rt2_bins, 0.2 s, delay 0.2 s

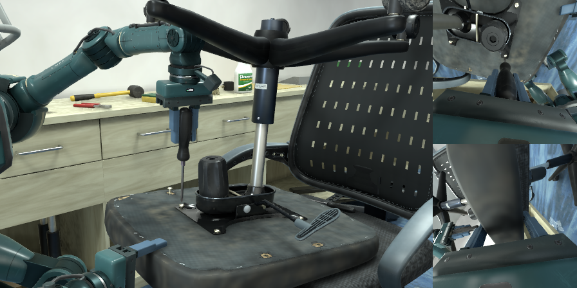R 513 -163 609, 55 83 -9, -8 -6 -100, 73. L 536 38 805, -7 12 -99, -83 -56 -1, 30. Camera 667 -841 988, -7 97 -22, 100 7 -1

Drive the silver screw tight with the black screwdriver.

0 128 128 128 128 128 128 110 128 129 125 124 131 87 255
